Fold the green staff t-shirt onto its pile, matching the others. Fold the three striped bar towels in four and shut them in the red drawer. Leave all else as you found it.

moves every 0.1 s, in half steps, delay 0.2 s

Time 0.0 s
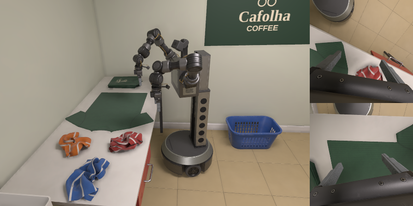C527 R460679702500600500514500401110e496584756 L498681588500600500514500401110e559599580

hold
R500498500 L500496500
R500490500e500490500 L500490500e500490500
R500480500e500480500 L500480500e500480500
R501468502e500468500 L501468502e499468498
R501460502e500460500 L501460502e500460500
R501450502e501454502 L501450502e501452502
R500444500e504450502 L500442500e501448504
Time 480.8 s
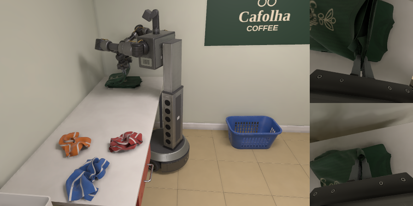C527 R418691851509596525599494491006e458589853 L413692798508596525599494490006e377598734

hold
hold
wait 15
R507504500500500497500 L504504499499500498500
R512510499499500496500 L509508499499500496500
R518516497500500493500 L513516498497500492500
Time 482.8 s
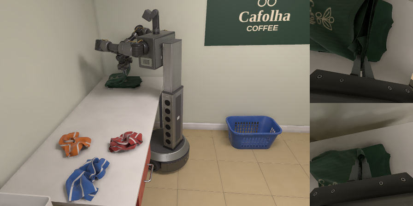C527 R419692851509596525599493491006e458589854 L414692798509596526599493490006e377599734

R522520497500502493500 L516520498499500491500
R525524497500502490500 L520524498497500490500
R528526497499500488500 L522524497499500488500
R528528497499500488500 L522526497499500488500
R528528497500500490500 L521528495500500490500
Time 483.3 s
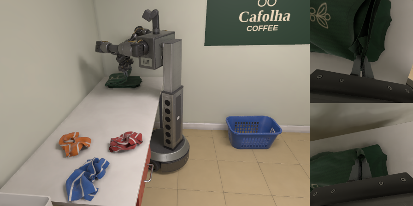C527 R424697851515596525599487490006e457594853 L418697798515596524599487490006e377604734

R527528496500500490500 L522528497499500491500
R527528496499500488500 L524528495497500490500
R527530496497502490500 L522528497499502488500
R526528499497502490500 L522528497499500488500
R525528497499500488500 L522528497499500488500
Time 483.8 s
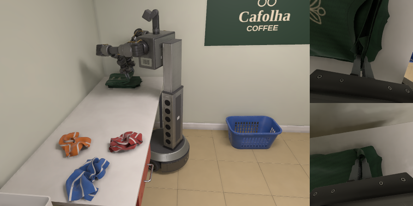C527 R431705850525594523597477490006e456600852 L424705797525594523597477490006e377612734

R522528497499500488500 L524528495499500488500e504526499
R522530497499500488500 L522530497499500488500
R522530497500500490500 L522530497499500488500
R520528498500500490500 L522528497499500488500
R518524497499500491500 L519524496497500490500
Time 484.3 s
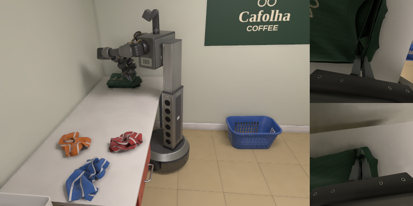C527 R436711849533592522594468490006e454607849 L428711796532592522595469490006e378619733

R513518498500500493500 L515518497500500493500
R512514499499500496500 L512516496499500496500
R509512499 L510514497499500496500
hold
L509514499
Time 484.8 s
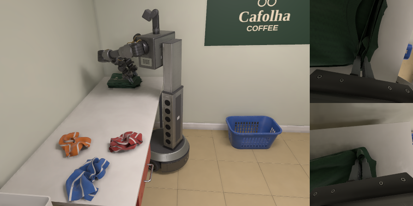C527 R439715848538590522592463489007e453610848 L431715796538590522593464490007e379622733

hold
hold
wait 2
R508504501497498500500 L512508496498502501500
R510498500497498502517 L515504497498502504517
R510498500 L515504497
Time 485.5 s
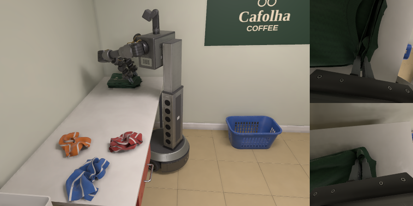C527 R439715848538590522593464490007e454610848 L431715796537590523593464490007e379622733

R508498501 L512502499
R503498500
R501498502 L502502499
R507500500 L506504498
R516498498 L515502497498500501500
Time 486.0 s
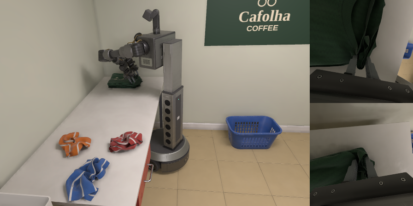C527 R441714848537591522593465491024e455609850 L434714795537590522593465490023e379622734

R528498497 L527502496
R534500496e510488515 L534502496
R538502495e513492518 L537502493
R537500493 L537504493
R535500494 L539504492
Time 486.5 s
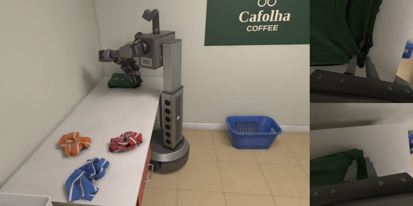C527 R447714848536591522593465491024e458607854 L440714795536591521593465490024e381623736

R537498496 L540502494
R537496496 L540496494
R532492497 L535492494
R519492496 L522494497
hold
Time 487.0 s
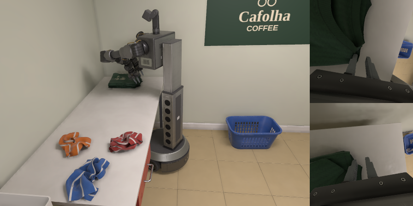C527 R456713847536591522593465491024e461606859 L449714793536591521593465490024e383625739

hold
hold
hold
hold
R500502500
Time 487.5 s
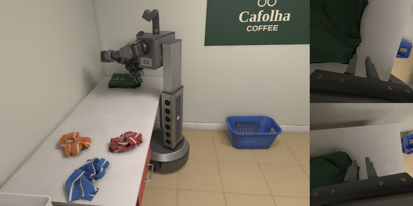C527 R457713846537591521593464491024e462606859 L450713793536591521593465490024e383625739

R500502500
hold
hold
hold
R502484499502500506503 L501484502501498504503
R504464499504500512506 L503464500503498510506
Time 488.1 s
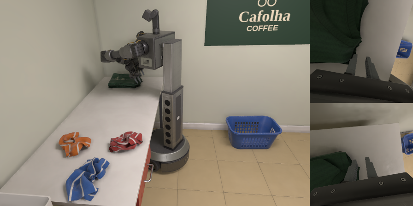C527 R457713846537590521593464491024e462606859 L450713793536591521593465490024e383625739

R503444498504500519500 L504444502503500518500e506440533
R503434498503498522507 L503434500503498522505e514422544
R498432497500490520500 L500430500500490520500e515422541
R493436497498480514500 L495434496496480515500
R485440493494474509500 L487438492494472509500
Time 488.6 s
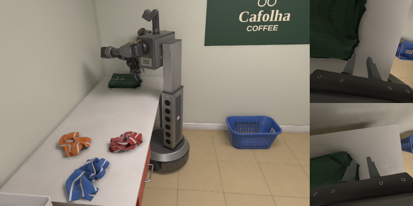C527 R457702846524594524597478491031e467594865 L450702793524594524597477491031e385611747

R480442492495470506500 L481442487493470507500
R473442490495470506500 L477444482493470507500
R467444489495470506503e510448497 L475444479493470507503
R464448487493470507500e511450495 L469448473493470507500
R455452485493470507500 L464450469493470507500
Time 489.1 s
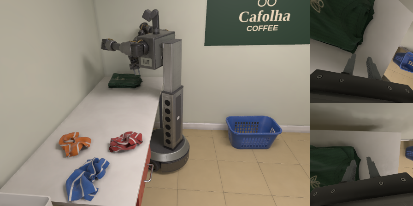C527 R453687844511596524598486515031e472581867 L446687790511597523598485515031e387595750

R448456483493470507500 L456456463493470507500
R441460483495470506500 L452460460493470507500
R433464482495470506500 L446466455493470507500
R429470479496470508500 L443472455494470509500e486454466
R432478480495474506500 L443480455496472508500e486462463
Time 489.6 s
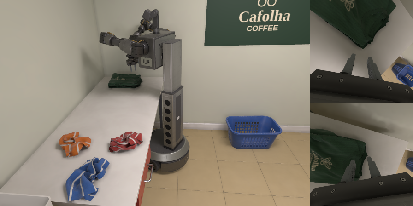C527 R440675840499598520591493541034e472572864 L436675782499598519591493541034e385582745

R437486484495476506500 L448486458495476506500e484472464
R449490487496482505500 L457492464495482503500e483486466
R461494491496488505500 L468496476497488502500e491490477
R479498495500494503500 L484500487498494501500e496494488
R493500497 Le500498497
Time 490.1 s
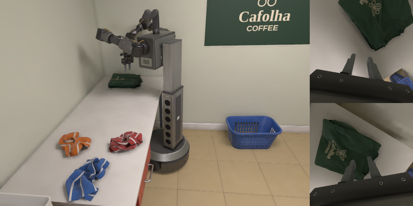C527 R425671836491598515581499558034e470571861 L423671772491598515581499559034e381575736

hold
hold
R490506510501498502500
R478514521502498503500
R463522534506496505500
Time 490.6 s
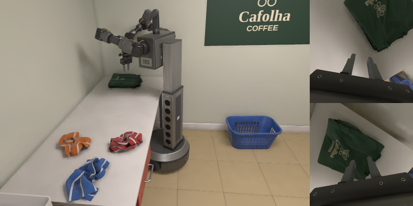C527 R423671836489598515580500560034e469572861 L422671771490599514580500560034e381575735

R454526542507496507500
R446530551509494509500
R442532553509494509500
R439534553511494509500e480532490
R439534553511494509500e483538493
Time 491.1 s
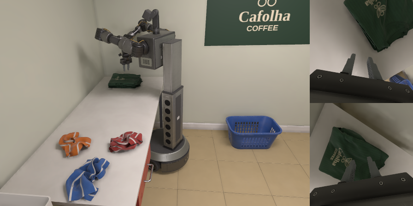C527 R412677846484597519578500563034e466578861 L422671771490599514580500560034e381575735

R443528548510496510500e487546499
R453526544509496509500
R466520534
R475514523505498504500
R485506510502498503500
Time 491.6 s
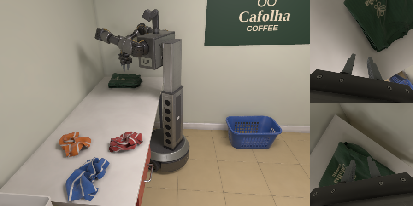C527 R399685858477594526575500566034e463588860 L421671771490599514580500560034e381575735

hold
R501498502501500502500
hold
hold
B497500500
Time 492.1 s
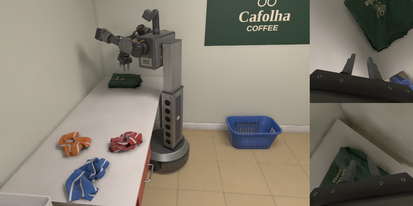C527 R396686860475593528574500567034e462589859 L422671771490599514580500560034e381575735

R499500498 B487500500
B472500500
B458500499
B447500499
B441500499
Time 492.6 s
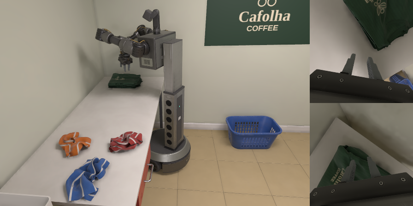C527 R401687857476593527574500567034e471589854 L426672767491599513580499560034e390575730

B437500500
B439500499
B445500499
B455500499
B467500500
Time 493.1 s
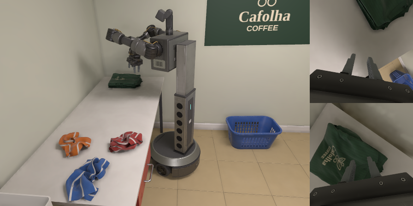C527 R429685838475593528575500567034e497589836 L454671749490598514580500560034e415575713

B481500500
B491500498
B491500491
B481500480
R504498502 B468501469
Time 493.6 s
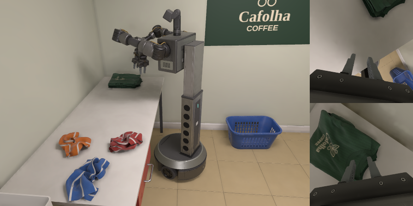C527 R440686832475593528575500566034e506589831 L464671743490599514580499559034e424575708

R515490497 B458502459
L521492492 B449502452
R516490491 B442503446
R507494493 B435503440
B432504436
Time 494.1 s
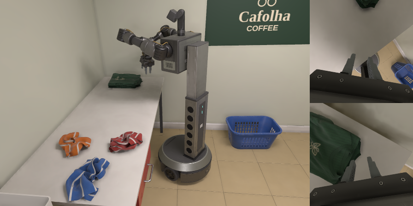C527 R473686835479593531583500556034e544588823 L485671743492599515587500549034e444575714

R494506502 L492504503500500500500 B430504435
B431504434
R501500502 B432504436
L502498496 B435504438
B440503444
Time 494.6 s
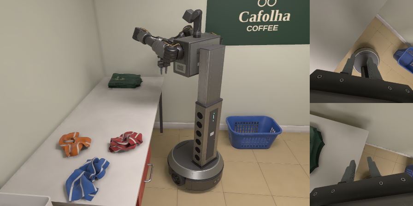C527 R532686827487593535594500535034e598589798 L522671734496599517596500527034e475575716

R494500499 B446503451
B456502460
B466502468
R495504503 B477501479
L497502502 B488501490
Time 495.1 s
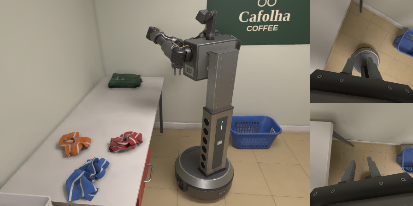C527 R578685809493593537599501516034e633589773 L551671720499598518600500508034e498575712

R494502502 B493501498
B489501500
R496502501 B478501500
B467501501
B456500502
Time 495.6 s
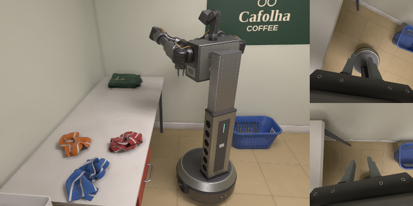C527 R583687804495593536599500514034e638589765 L554672716500599517600500505034e502575708

B447500503
B440500503
B434500502
B432500503
B431500502
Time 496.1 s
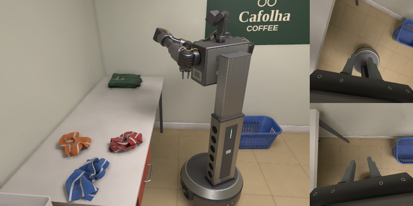C527 R593686780494593537599500514034e649589739 L564671691499598517600500506034e513575682

B430500502
B432500502
B438500502
B444500502
B451500502
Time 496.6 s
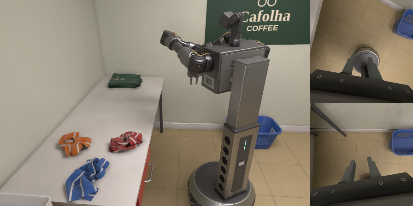C527 R607685743494593537599500514034e662589707 L579671655499598518600500506034e526575649

B461500502
B472500502
B483500501
B493500501
B499500504
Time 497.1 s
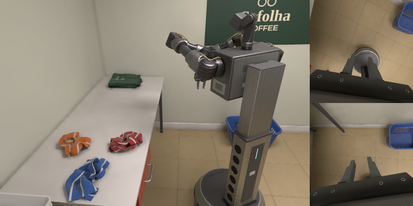C527 R614685727494593537599500515034e668589690 L585671638499598518600500506034e532575631

B501500511
L498500501 B501500519
B500500528
R497496495 B499500536
B500500544
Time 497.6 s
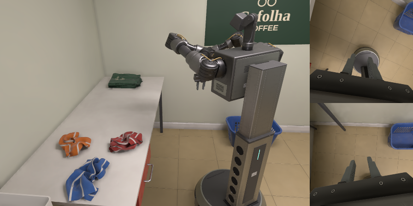C527 R606686726493593537598500519034e661589691 L582671636498599517599500511034e529575625

L497500500 B500500552
B500500558
L499500498500498500500 B500500564
B500500569
R498498497 B500500574
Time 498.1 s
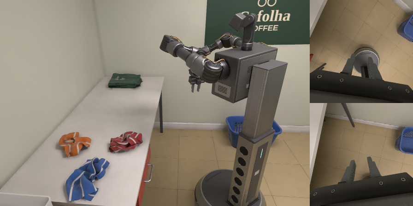C527 R576686717486593535593500536034e635589692 L569671624495598517596500528034e518575603

L499500498 B500500578
B500500582
B499500585
B499500586
B500500587
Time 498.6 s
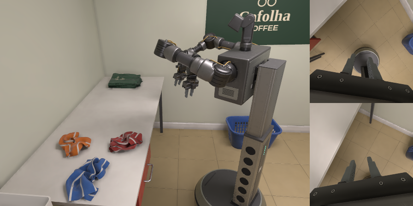C527 R535686693477593530580500561034e597589685 L553671602491598515584500554034e510575566

B500500588
B500500587
B499500586
B500500584
B500500580
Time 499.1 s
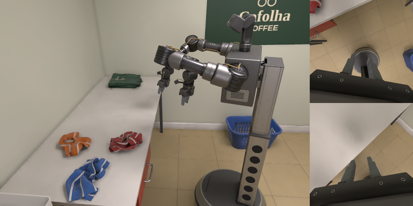C527 R498686654469593521557500582034e560589665 L544671573487598511563500578034e514575526

B500500576
B499500572
B500500567
B500500562
B500500555
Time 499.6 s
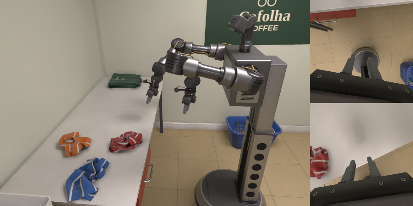C527 R478686611465593512532500595034e534589640 L544671545484598507539500592034e528575493

R501500502 B499500548
B500500541
R501498504 B500500533
R501500504 B500500525
L500500503 B500500517
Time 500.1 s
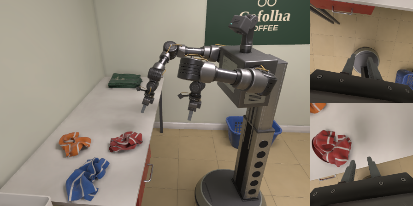C527 R471686581463593505514500599034e522589621 L548671528483598504522500598034e540575475

R501500504 B500500509
L500500503
hold
L500500503500502500500
hold
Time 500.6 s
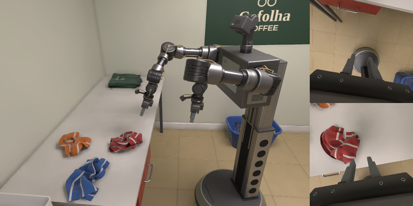C527 R470686574463593504510500599034e520589618 L549671525483598503518500598034e543575472

hold
L499502498
L493508497496504501500
L487518495492508503503
L477530492486514505500e492508530
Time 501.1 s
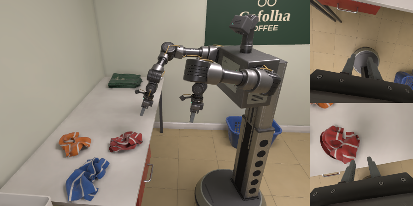C527 R470686574463593504510500599034e520589618 L548672525483598503520501598034e542576472

L470540489483518504500e493502542
L462546488480522507500e490512544
L459548487479522508500e487528541
L461550486477524506500e487538541
L460550485477524506503e489538540
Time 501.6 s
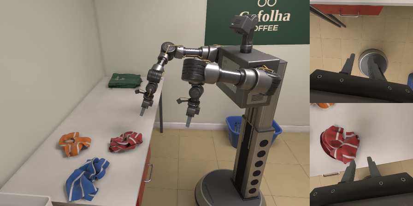C527 R470686574463593504510500599034e520589618 L542680522479597493532514594037e540579481

L458550486479524508500
L459550487479522508500
L459550487479524508500
L459548487477524506500
L458548486477524506500
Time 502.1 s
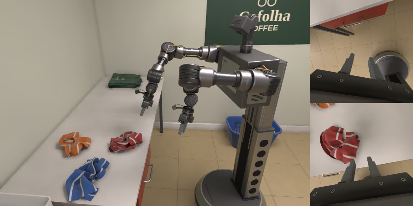C527 R470686574463593504510500599034e520589618 L530694519470593478551535579040e538590491

L458548486479522508503
L459550487479524508500
L459550487479524508504
L457548489479524508500e505560524
L457548489479522508500e504562517
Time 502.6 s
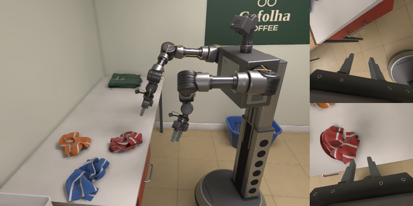C527 R470686574463593504510500599034e520589618 L521706516460586469562550561044e537602499

L459548487479524508500e506564513
L459548487479524508500e508566504
L459546490479524508500e511576492
L457548489477524506504e515580487
L457550489477524506500e518578487
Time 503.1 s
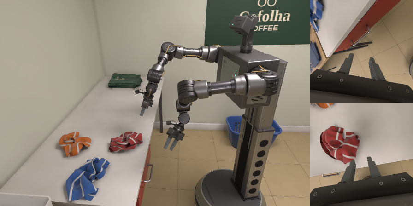C527 R470686574463593504510500599034e520589618 L510718513448577463568563537044e539618501

L457548489479524508505e519570489
L459548487479524508500e520564486
L460548489480524507500e521560488
L461544491482522506500e520552493
L465538493485518506500e518542497
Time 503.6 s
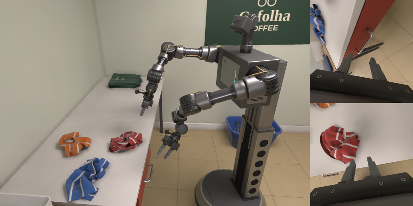C527 R470686574463593504510500599034e520589618 L499730510437567461569571509049e544636499

L474528494487514506500e514530500
L483520497492510503500e509520499
L492510499496506501500
hold
hold
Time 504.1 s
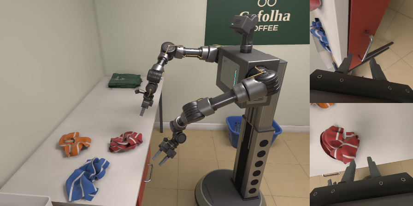C527 R470686574463593504510500599034e520589618 L492738508429559461567574492049e547643499

hold
L498508497501500502500
L494518495501502502493e507514490
L490530490e512524486
L484534482500500500494e515530487
L480540480e517534490
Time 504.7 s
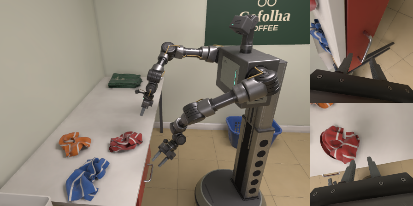C527 R470686574463593504510500599034e520589618 L492740508429559462566574491042e548645498

L473536480e519532492
L471532484e519530496
L470524485e519526499
L475516489e514522500
L481510491
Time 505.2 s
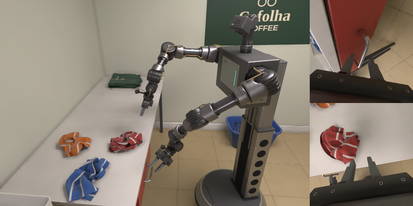C527 R470686574463593504510500599034e520589618 L485750503429559462566574491039e553654497

L489506495
hold
hold
hold
L500498500501500502461
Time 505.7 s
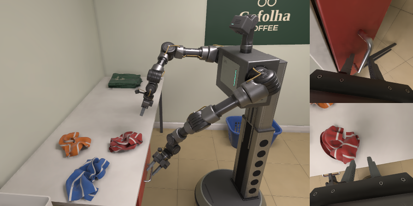C527 R470686574463593504510500599034e520589618 L482751502429559462566574491039e555656497

L502498499e499500488
Le499500488
hold
hold
hold
hold
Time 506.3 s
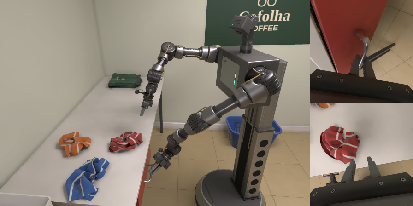C527 R470686574463593504510500599034e520589618 L483752501429560463567574492012e555656496

hold
hold
L499490498
L510490497e497494478
L524490495e496496463
L540490494497502502500e498496460
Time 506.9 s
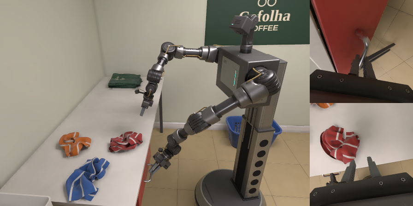C527 R470686574463593504510500599034e520589618 L483752501429560463567574492012e555656494

L556490492
R509492499 L562492490
L560492491
L559492490
L559494490
